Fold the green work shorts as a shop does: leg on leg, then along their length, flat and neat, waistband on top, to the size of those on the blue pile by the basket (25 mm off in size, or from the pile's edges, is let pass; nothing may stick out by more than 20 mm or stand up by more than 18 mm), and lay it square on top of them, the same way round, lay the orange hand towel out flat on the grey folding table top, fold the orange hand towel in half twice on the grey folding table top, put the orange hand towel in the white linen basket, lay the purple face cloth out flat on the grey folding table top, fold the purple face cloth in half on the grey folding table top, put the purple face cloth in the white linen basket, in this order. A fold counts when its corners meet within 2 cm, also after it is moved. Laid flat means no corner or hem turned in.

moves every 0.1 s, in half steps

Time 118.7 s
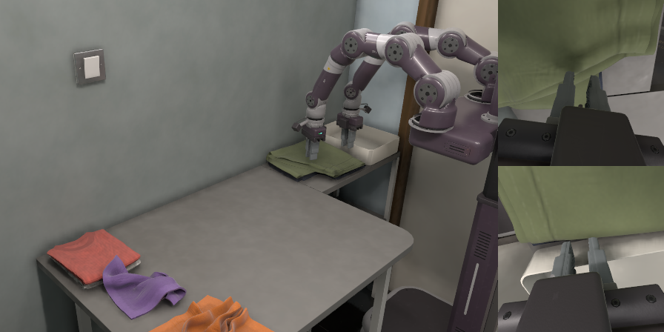C526 R607711735501600500433500574021e644597718 L568711702500600500541500409019e595595674

R500532500 L500538500
R500534500 L500540500
R503532500500500503500 L502534501500500500500
R504526498 L503526500
R503518500500500500497 L503518500
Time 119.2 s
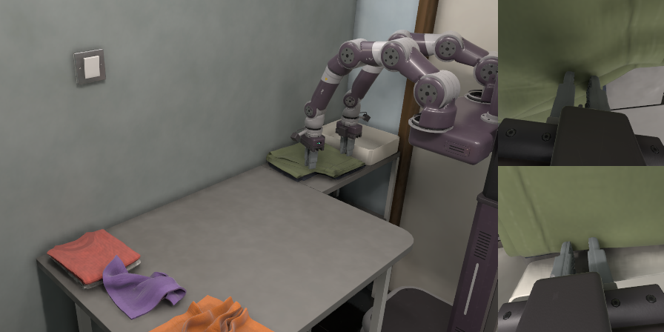C526 R607720735500600500433500574020e642604719 L568721702500600500541500409019e594604676

R501508498500500500508
R504506498
hold
hold
hold
R506494500 L503492497
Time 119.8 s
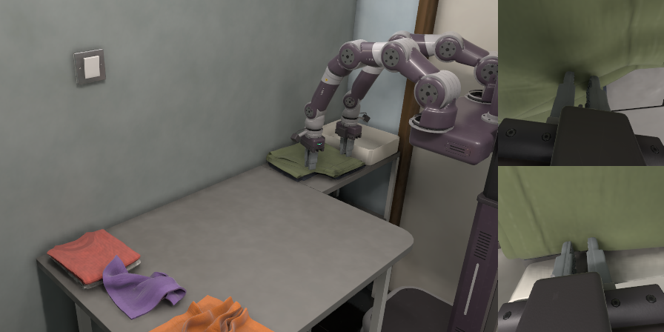C526 R606720735499600500433499574019e642605719 L568721702500600500541500409019e594604676

R506484500 L503480497
R503472500 L503466500
R501464498 L503458500
R499466502 L497462500
R495474506 L489472504500498500500
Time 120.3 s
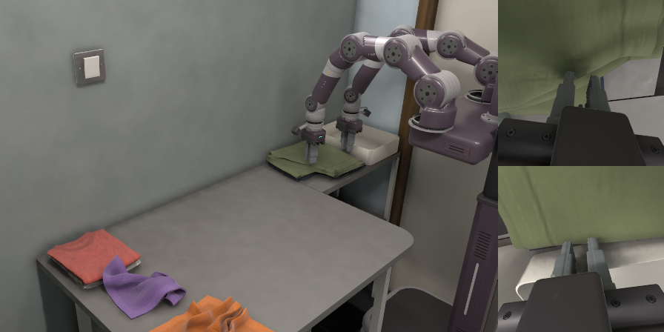C526 R606714735500600500433500574019e643599719 L568714702500600500541500409019e595598675

R483482520 L471482515500496500500
R474488530 L455488525500496500500
R470494535 L451492526500496500500
R471498533 L454496523
R476510527 L460512519500498500500
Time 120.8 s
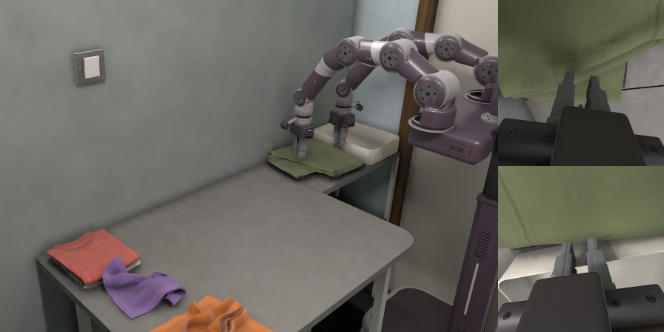C526 R600711743500600500433500574019e643603721 L556711708500600500544500410019e591602675

R483526520 L468530515
R492534512 L484540510
R498534506 L493538505
R502528501 L500530500
R504522498 L503520500
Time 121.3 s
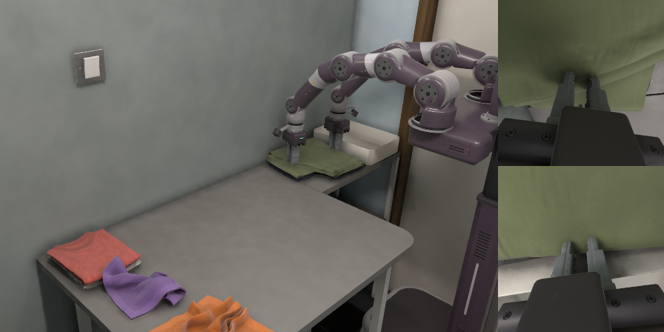C526 R597719746500600500433500574019e642614723 L551720710500600500544499410019e589615675

R504512498 L503510500
hold
hold
R500504497
hold
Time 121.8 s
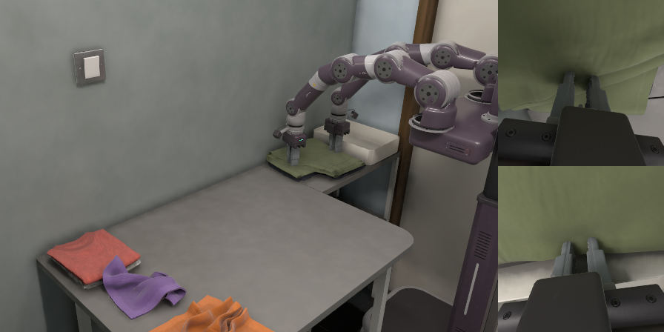C526 R597720746500600500433500574019e642615723 L551721710500600500544500410019e589616675

hold
R501492498 L503492500
R501480498 L503478500
R501468498 L504466498
R501462498500498500497 L503458497500500500497
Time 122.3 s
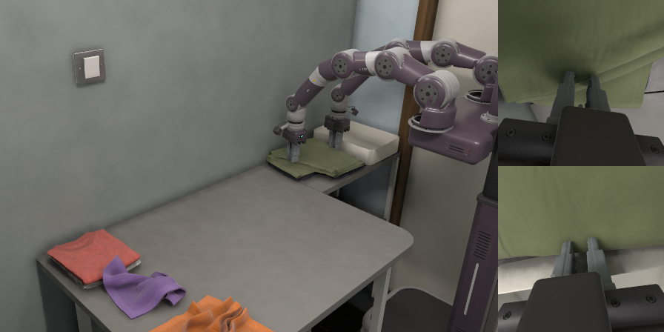C526 R597716746500600500433500574019e642612723 L551717710500600500544500410018e589612675

R502464501502498501500 L501460498502500501500
R498470506505500504492 L497468503503498503493
R484478518514498512500 L487476512509492508500
R470484532521496518493 L476482522517488514492
R466490537521496518500 L472488523518490513500
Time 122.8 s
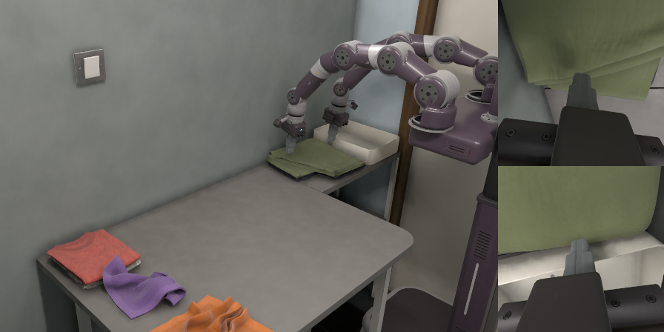C526 R592710751490599511432485572000e643605722 L548710714492599509549511414000e589605674

R467496535517496514500 L473498522515492510500
R474514530511498509500 L479516519
R480532523 L485536514
R490540512 L491544508
R496538505 L497540503
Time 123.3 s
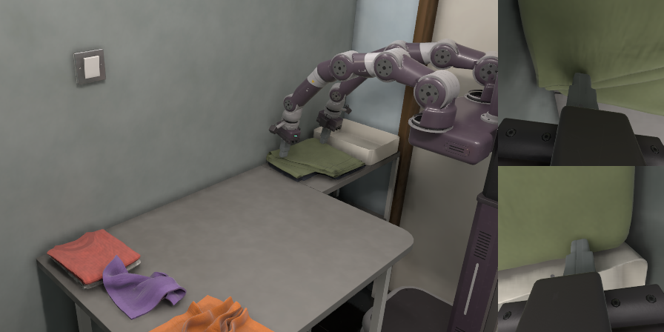C526 R586717757485597517432478570000e642614723 L543718718489599513551516416000e588614674

R502530501 L501530498
R504522498 L504518498
L503508500
hold
hold
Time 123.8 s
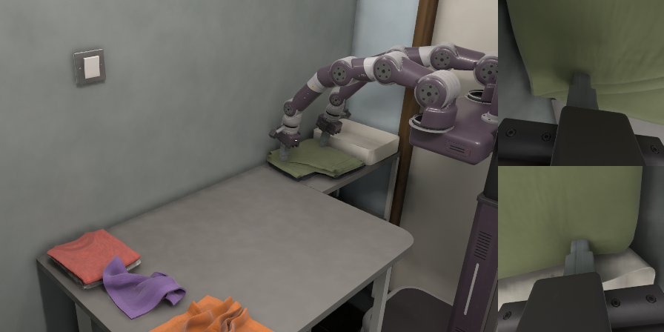C526 R586720757484597517432477570000e642619723 L543721718489598513551517416000e588618675

hold
hold
R506498500 L503492497
R506488500 L503482497
R504476498 L503470500
R504466498 L503460500
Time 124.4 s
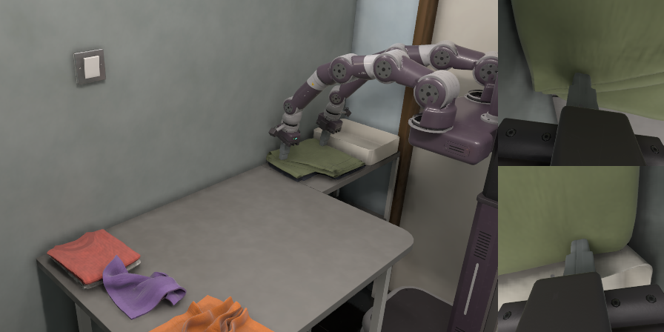C526 R586717757485597517432477570000e642616723 L542718718489599513551517416000e588615674

R503460497 L504458498
R501464498 L503462500
R499474502502500501500 L505472504503498503500
R498482506505500504500 L504482511507494504500
R490486512511500509500 L508486525515488507500
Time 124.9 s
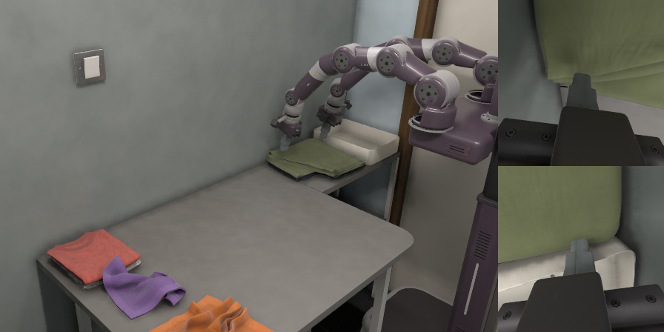C526 R585710758483597519433475570000e643609723 L543710719487598515552520417000e589607674

R484490518518500513500 L511488536521482510500
R479492521520500517500 L513490546524480512500
R476492522520498517500 L515492550526480512500
R477496520515498513500 L514494549521484510500
R479498519511500509500 L512498542513488506500
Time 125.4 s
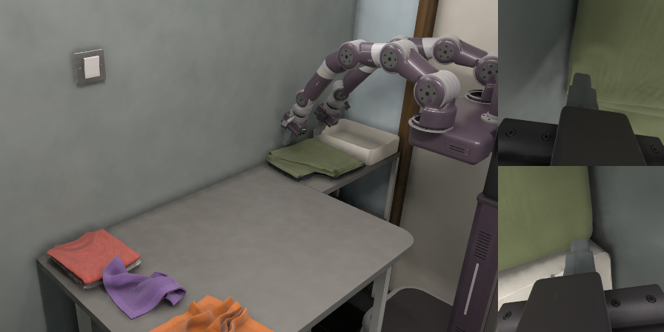C526 R579708763471590533437456564000e643610721 L545708730473591531562541433000e594605677

R483506517 L511508536507494504500
R487516515 L511518530
R490526512502500501500 L509530523
R493532508 L506538518
R497532503 L505538510
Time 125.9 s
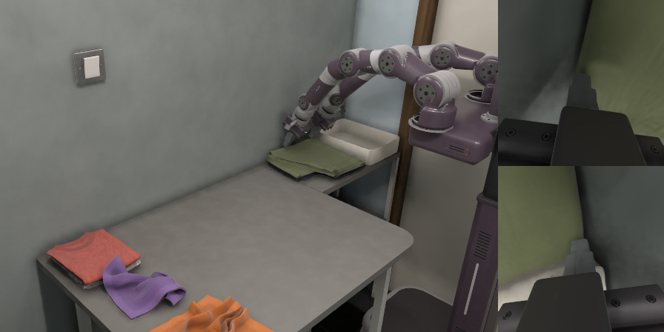C526 R575714767470588535438453563000e642619722 L547715738471590533563544436000e596614681

R499528502 L504532501
R503524500 L501522498
R504518498 L501516498
hold
L503504497
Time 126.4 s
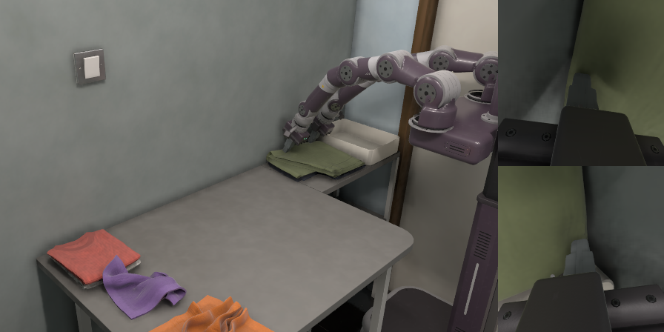C526 R575719768469588536438453563000e642626722 L547720739471590533563544436000e596620681

R505504497
hold
hold
R505492497 L503490497
R505480497 L503476497
R503468497 L503462497
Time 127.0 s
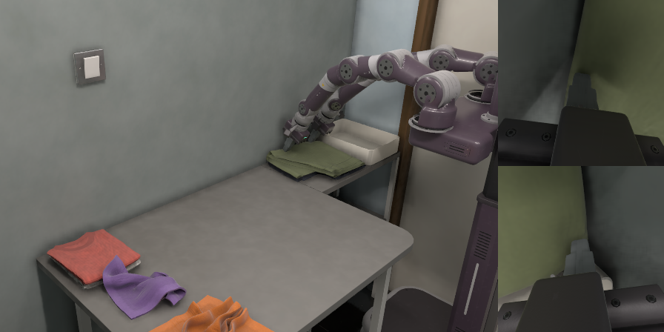C526 R575718768469588536438453563000e642624722 L547719739471590533563544436000e596618681

R503460497 L503454497
R498460493 L497456495
R490466487 L491464489
R476474476 L477474475
R465486467 L463486466
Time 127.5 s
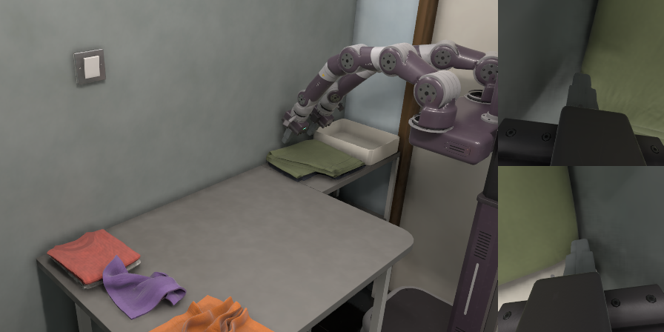C526 R572709765469588536438453563000e641617720 L544709736471590533563544436000e595608679

R468510470 L468514470
R480530480 L479536479
R492542491 L491548489
R498540496 L498544496
R504534498 L503534497
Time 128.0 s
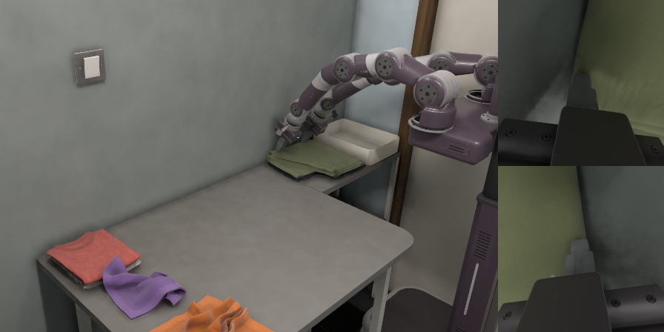C526 R567717760470589535438454563000e640630717 L539718731471590533563543436000e591617677

R504522498 L503522497
R504512498 L503512500
L503504500
hold
hold
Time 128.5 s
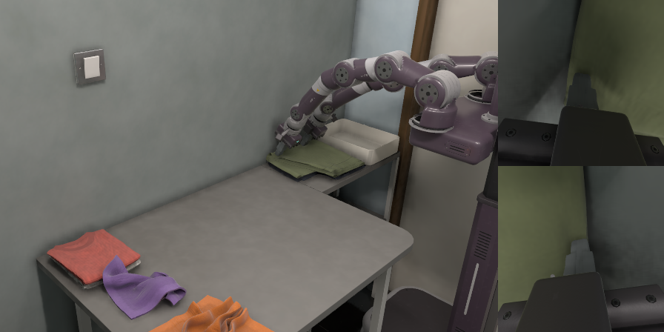C526 R566719760469588536438453563000e641635716 L539721731471590533563544436000e591620677

hold
R507494498 L504490498
R507484498 L504478498
R504472498 L503466500
R504462498 L503456500
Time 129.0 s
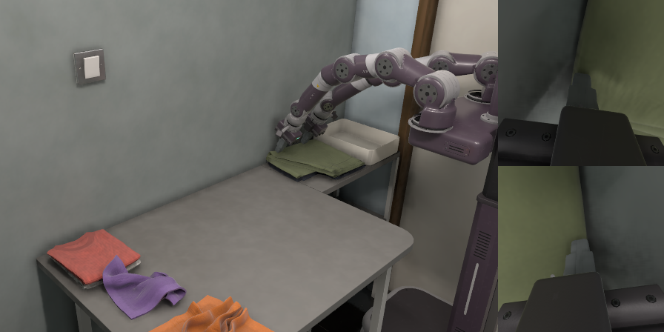C526 R566716760469588536438453563000e640630717 L539716732471590533563544436000e591616677

R504460498 L503456497
R501464496500500503500 L500464494
R487472484498500511500 L486472485
R472480471497500519500 L474480475
R471490467497500516500 L472490471
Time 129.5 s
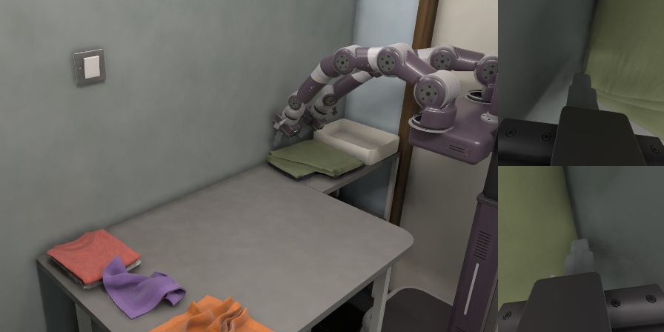C526 R562709756461585534442448563000e639620716 L535709728471590533563544436000e590609674

R475500471499500510500 L477502475
R481516479 L484524481
R490532487500500503500 L492544488
R497538492499500502500 L497548495
R500536497 L500540497
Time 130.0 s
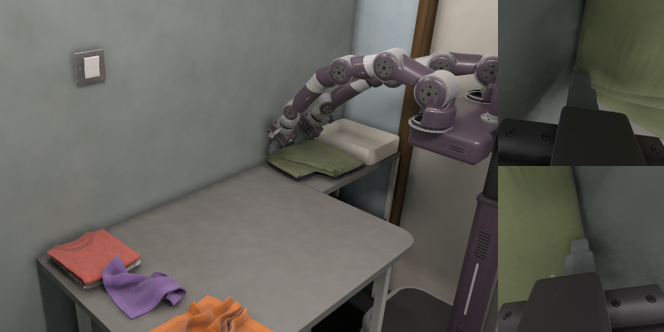C526 R558716752459585534444447564000e639629713 L532718724471590533563543436000e587616672

R503528500 L501528498
R506520500 L503518497
L504508498
hold
hold
hold
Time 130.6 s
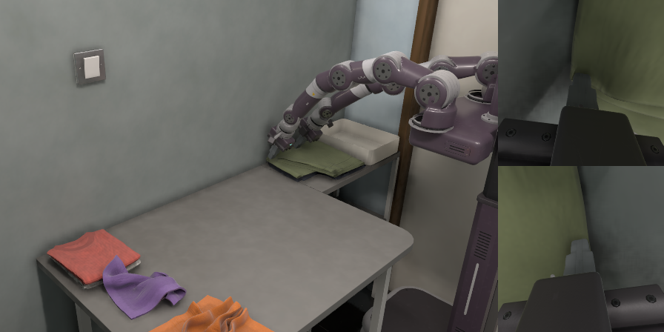C526 R558719752458584534445446564000e640636712 L532721724471590533563544436000e587621672

hold
R507494498 L504490498
R508482497 L505476497
R509468492 L507462495
R513454488 L507450492
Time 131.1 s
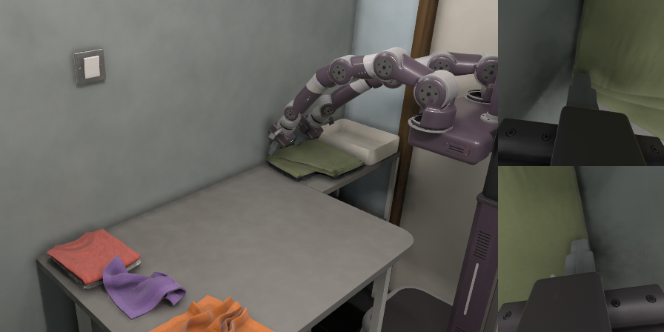C526 R558715751458584534444447564000e639630712 L532716724471590533563544436000e587616672

R516446485 L510446488
R520448483 L513448488
R527452481498502496500 L517454483498498499500
R531456479497504495500 L518458479497496497500
R537458476495504493500 L522460474498496496500
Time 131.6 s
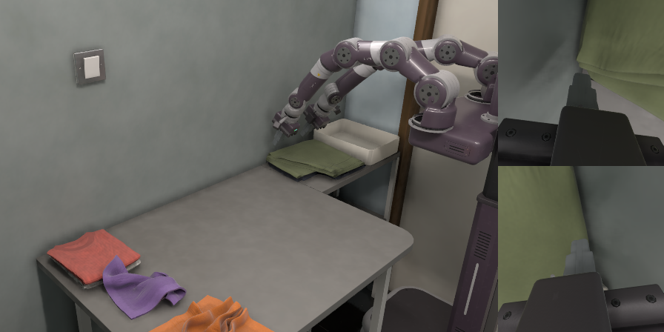C526 R564702747460585534444449565000e639611711 L536704719471590532565543437000e589602670

R541460474492506491500 L526462470497496495500
R548462472491508489500 L530464465498494493500
R552466471490508487500 L533470462497492492500
R555472470489508485500 L534476461497492492500
R550478472489508485500 L531482464495492493500
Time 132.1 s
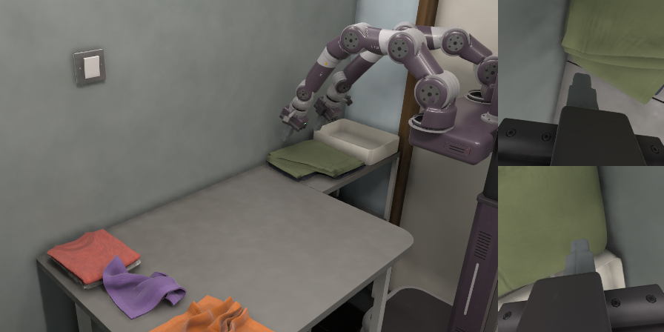C526 R576694739472592529444460573000e642595708 L543696710475593528571537440000e592589666

R542484478491508489500 L526488470495492493500
R533490483494506492500 L520492477497494495500
R519494490 L512496486498498496500
hold
hold
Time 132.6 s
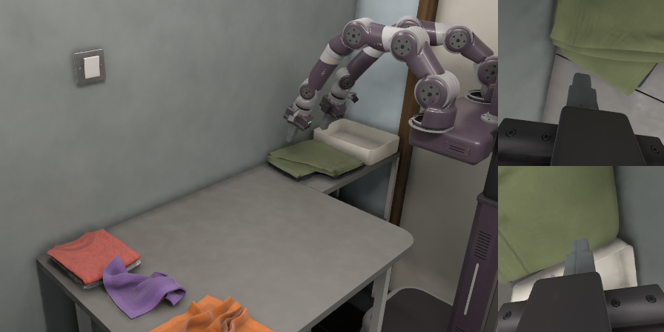C526 R581692736477594526445465576000e643590707 L547695706477594526574534442000e593585664

R503500500
hold
hold
R505494497497506500500 L511494491500494497500
R508490494494512500510 L520490480498488496510
R512484489492516501507 L530486468497484492507
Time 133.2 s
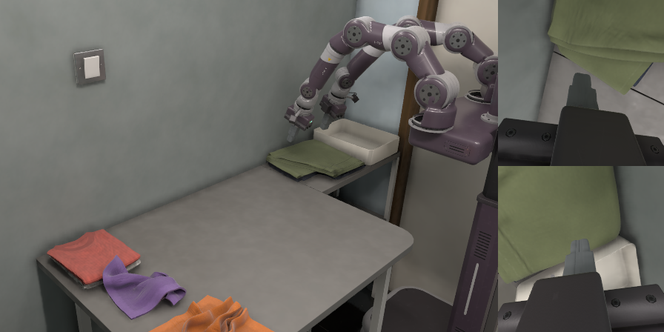C526 R582691736478594525448467579010e644589707 L548694704478594524577532445000e594583663

R515482486490522499500 L540482460496478489509
R516480482487528500505 L548482454496474486500
R517480480486530501509 L550482454497470485505
R516482482487530502500 L552482455497468485500
R516484482489530501504 L553484456496468486504
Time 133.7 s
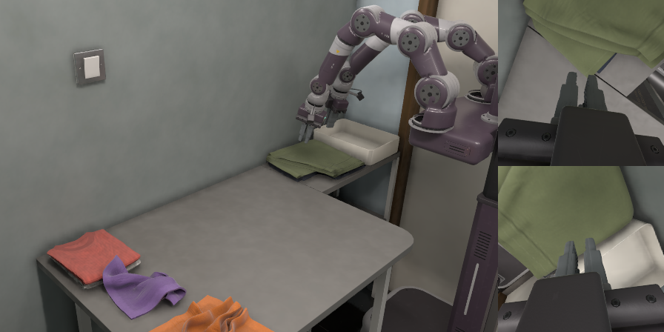C526 R585687731483597519470476592013e645584706 L560689693484597518591521465013e598574659

R514486481489532498500 L554488459495468488500
R513488482489532498504 L551490462495468488504
R513492482490532499500 L551492465496468489500
R514496481490532499504 L552494468496468489504
R514498481490532499500 L552498471498468490500
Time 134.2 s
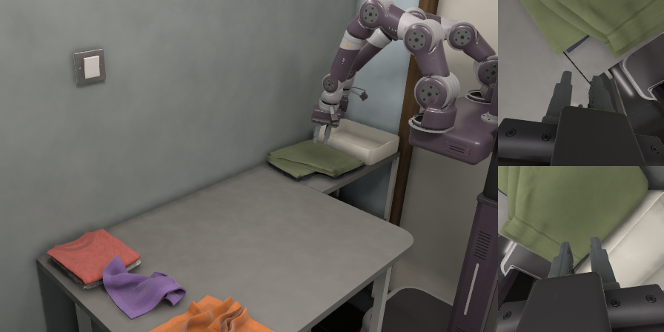C526 R589685726489598514498486599025e646582705 L573687683490599511599511494025e603567657

R513498482490532499503 L553500475497468492503
R512500484491532498500 L558500482497468492500
R510500482491532498504 L561498487497468492504
R509502481491532498500 L565500492498466493500
R509502481491532498504 L568500495498466493504
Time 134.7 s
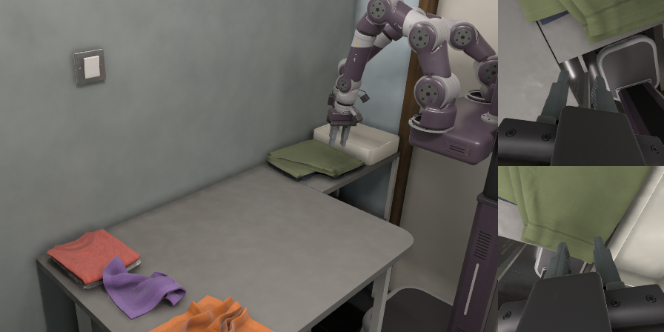C526 R591685721494599508528494596032e646582704 L588687679494600506597504524032e609564658

R509504481493532499500 L571502500498468493500
R509506481494532498504 L574502506498468493504
R507508480493534496500 L576502510497466495500
R504508480493534496503 L575504512495466493503
R504510483494530498500 L572506515497468495500
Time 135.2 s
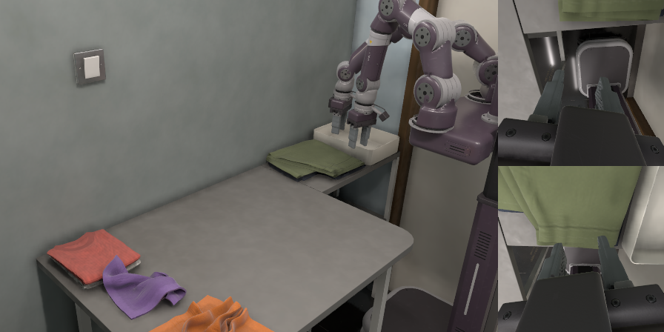C526 R592687716498600503556499583043e644584703 L607688680498600502585501552043e619563663

R505510485494526498500 L566506515498472496500
R503508487497520497500 L552504513498478496500
R504506490498516499500 L539504510500484497500
R502502494 L522502505
R503500497500502500503 L509500502498498499503
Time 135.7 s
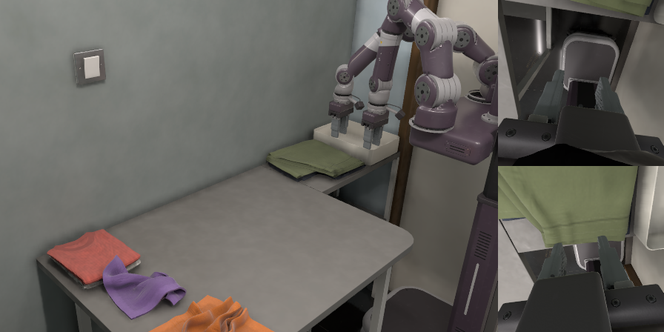C526 R593690713500600500570500572043e643586702 L619690683500600500574500567043e626564667

hold
hold
hold
L501498498
hold
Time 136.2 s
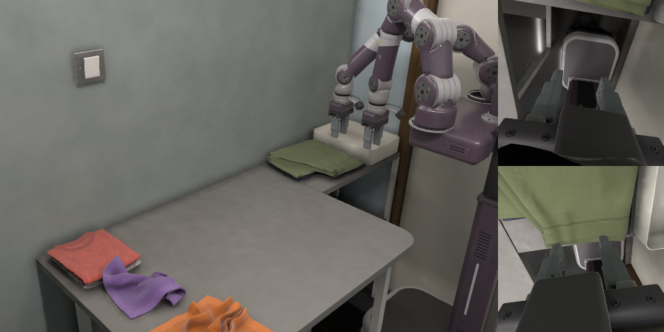C526 R593690713500600501569499572046e643586702 L619690684500600499574500567046e626565667

hold
hold
B497500500
B489500500
B476501500
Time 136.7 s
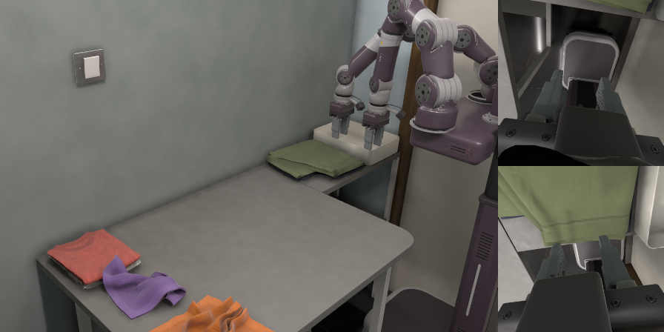C526 R594690712501600500569500572046e645586701 L620690682501600499574500567046e627564666

L507496495502500501500 B464501501
B453501501
B444501501
R503498500 B439502501
B436502501
